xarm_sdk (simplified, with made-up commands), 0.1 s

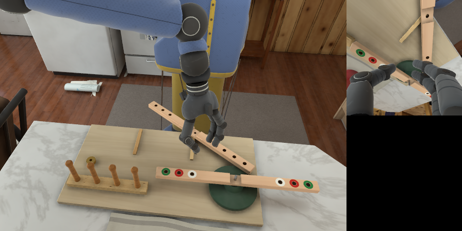R 637 90 136, 23 20 -95, -69 73 -1, 39, tips 0 -32 176, 15 30 178, -15 30 178. Base. Camera 1133 89 764, -68 -13 -72, -19 98 0
arm.set_servo_cartesian([637.3, 89.6, 135.7, -179.3, 17.7, -136.3])
arm.set_gripper_position(219)
arm.move_thumb(0.0, -32.0, 176.3)
arm.move_index(15.2, 29.8, 178.2)
arm.move_middle(-15.2, 29.6, 178.0)
base.move(0.0, 0.0, 0.0)

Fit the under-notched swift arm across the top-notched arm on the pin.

arm.set_servo_cartesian([590.9, 65.8, 122.6, -177.3, 14.8, -131.6])
arm.set_gripper_position(259)
arm.move_thumb(0.0, -35.4, 176.2)
arm.move_index(15.2, 33.7, 178.1)
arm.move_middle(-15.2, 33.5, 177.9)
